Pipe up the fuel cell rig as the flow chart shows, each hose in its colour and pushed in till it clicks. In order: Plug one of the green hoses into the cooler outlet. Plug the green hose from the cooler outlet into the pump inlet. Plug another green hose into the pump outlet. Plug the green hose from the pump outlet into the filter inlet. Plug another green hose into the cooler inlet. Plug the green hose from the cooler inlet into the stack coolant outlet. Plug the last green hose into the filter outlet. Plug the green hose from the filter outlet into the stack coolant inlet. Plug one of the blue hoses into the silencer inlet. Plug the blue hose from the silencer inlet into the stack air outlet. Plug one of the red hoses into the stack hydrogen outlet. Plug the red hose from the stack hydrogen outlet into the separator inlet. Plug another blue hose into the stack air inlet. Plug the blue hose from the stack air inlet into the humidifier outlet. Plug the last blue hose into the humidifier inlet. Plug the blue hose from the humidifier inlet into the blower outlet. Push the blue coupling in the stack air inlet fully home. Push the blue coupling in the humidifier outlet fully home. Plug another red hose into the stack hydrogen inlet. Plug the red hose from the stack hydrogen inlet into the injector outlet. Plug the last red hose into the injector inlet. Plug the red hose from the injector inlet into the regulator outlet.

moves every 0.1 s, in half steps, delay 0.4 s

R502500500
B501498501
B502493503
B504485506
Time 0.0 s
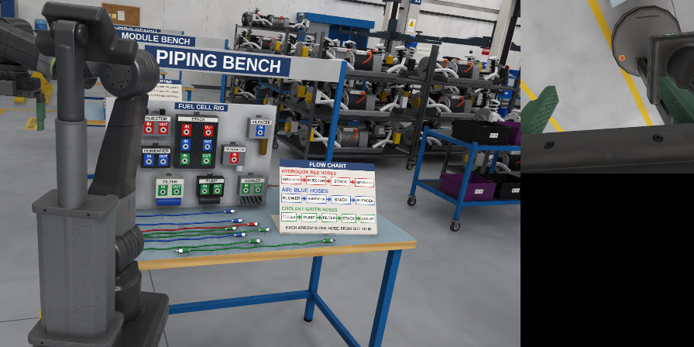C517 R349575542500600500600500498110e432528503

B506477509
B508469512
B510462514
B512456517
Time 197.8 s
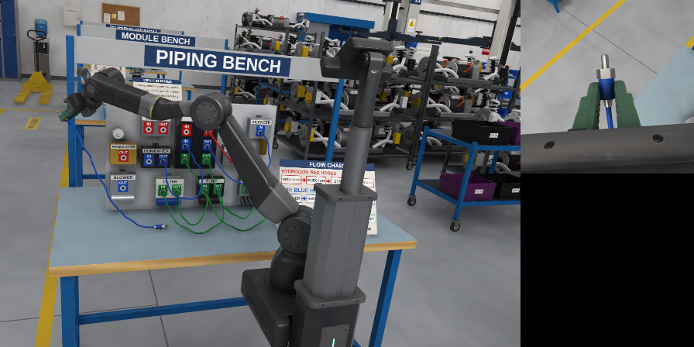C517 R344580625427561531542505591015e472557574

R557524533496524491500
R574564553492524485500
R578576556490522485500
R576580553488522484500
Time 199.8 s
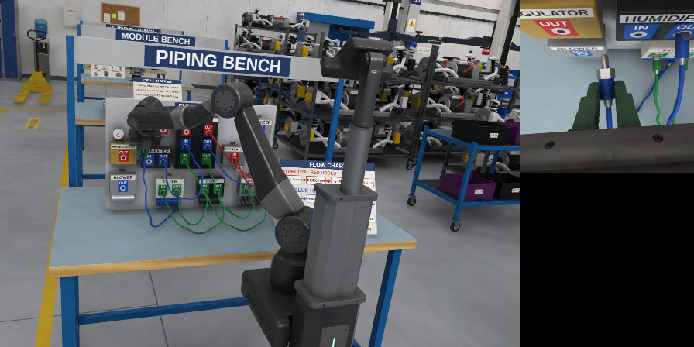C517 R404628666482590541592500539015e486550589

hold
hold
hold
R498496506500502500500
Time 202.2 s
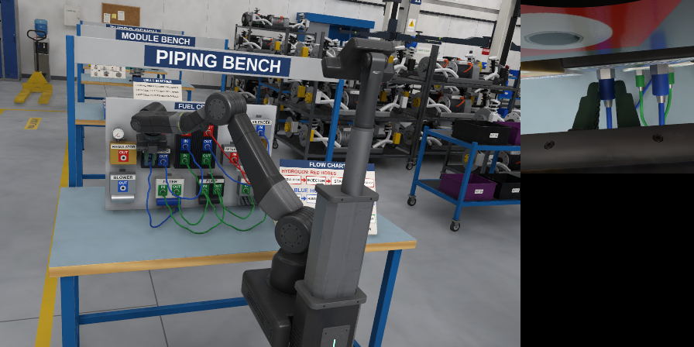C517 R406634678488592538594499533015e480557598

R504496495499500502500
hold
hold
R502496501
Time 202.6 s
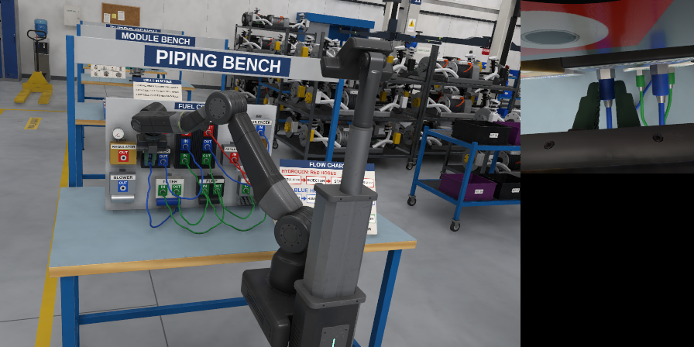C517 R406634678487592538594500533015e481556598

R501496502502500501515
hold
R501496502
hold
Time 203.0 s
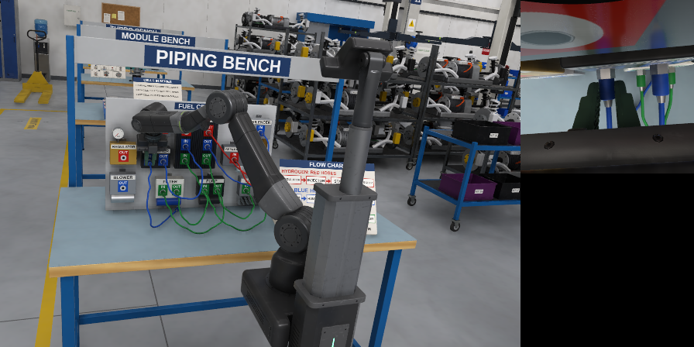C517 R406634678487592537594500533015e481556598

hold
hold
hold
hold
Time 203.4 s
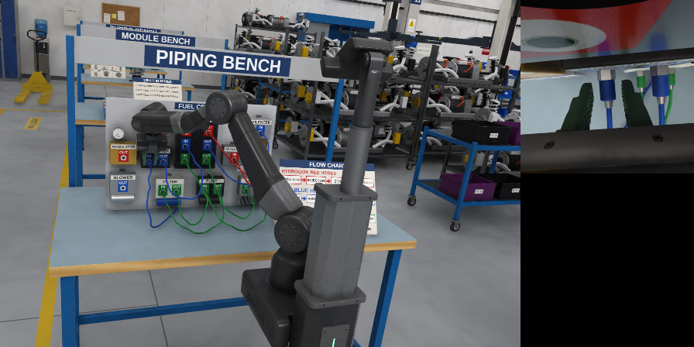C517 R406633679486592538594500533030e481556598

R501472484
R494448465499500498530
R470448445497500497500
R443474438493500494500
R432518439491500495500
R438554447491500495500
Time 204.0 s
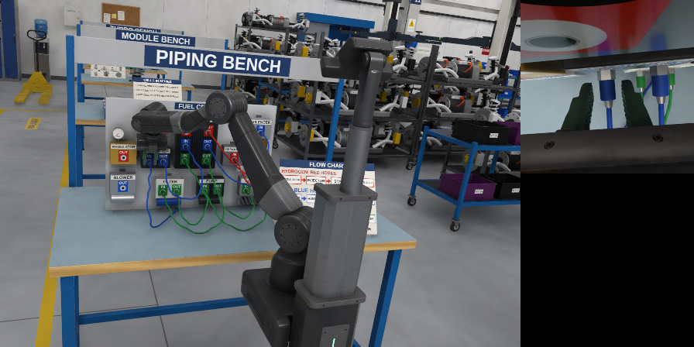C517 R405630676487592538594500533030e482555596

R452576457490500497500
R459586461490500499500
R463586464490500499500
R462578466490500499500
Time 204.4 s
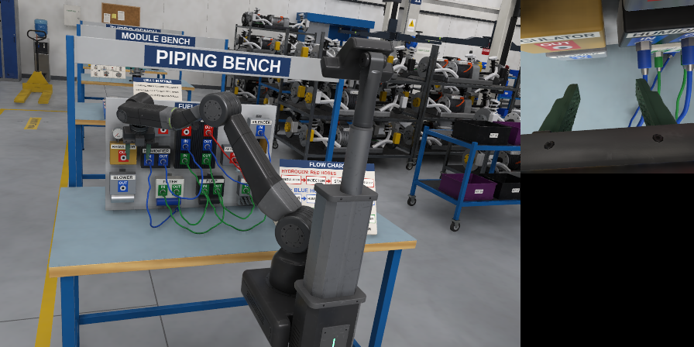C517 R393629664490594533594498534060e473561593

R469562472492500500500
R478546477
R491522487498498501500
R499506496
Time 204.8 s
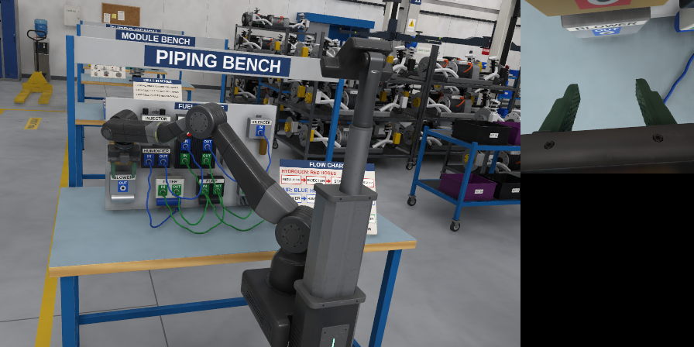C517 R384647656492596527594499533060e464571593

hold
hold
R516500482506508502484
R532504461512516503500
